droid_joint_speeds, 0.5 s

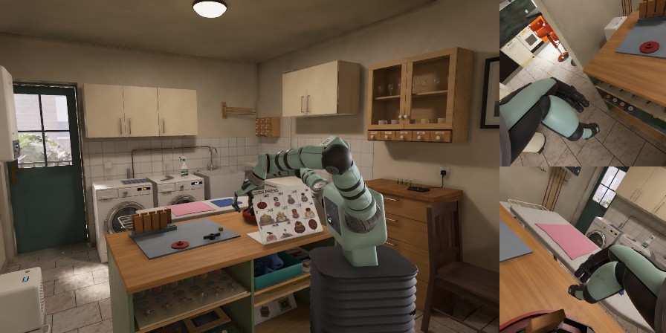R joints 69 105 -83 52 147 -39 7, 475 -763 1046, 35 10 -93, 72 -67 19, 15, tips 13 26 104, 17 53 105, 3 53 105. L joints 150 67 -120 109 126 -64 94, 498 122 1169, -7 -27 -96, -98 -15 12, 30, tips 12 -18 104, 18 -60 105, 3 -61 105. Torso joints 222. Base. Camera 522 1265 1474, -4 -99 -12, -100 4 -1

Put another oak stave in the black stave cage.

[0.02, -0.07, -0.11, -0.06, -0.20, 0.23, 0.76, 0.82, 0.000, 0.000, 0.000, 0.000, 0.000, 0.000, 0.000, 0.000, 0.000, 0.00, 0.00, 0.00, 0.00, 0.00, 0.00, 0.00, 0.63, 0.000, 0.000, 0.000, 0.000, 0.000, 0.000, 0.000, 0.000, 0.000, 0.000, 0.000, 0.000, 0.000]
